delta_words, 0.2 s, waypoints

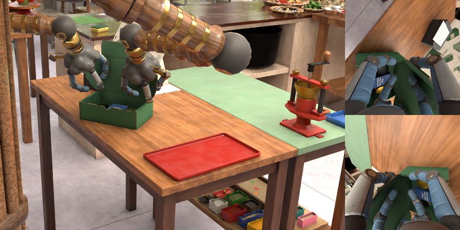R -72 605 1758, 14 82 56, -95 27 -14, 58, tips 0 -41 179, 38 0 179, 0 37 179, -36 1 178. L -270 606 1835, 26 82 51, -61 -27 75, 58, tips 0 40 180, 38 0 179, 0 -37 179, -36 -1 178. Base. Camera 724, 1 37 93, 100 -4 0

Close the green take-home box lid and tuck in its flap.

R left 18 up 4 near 5 tipnear 1 cw 3 tipleft 6 close 15t500504499i500500500m500500500r497497501 L right 10 up 4 near 16 tipnear 5 ccw 3 tipright 4 close 3t500496499i500500500m500500500r497502501 B500500500
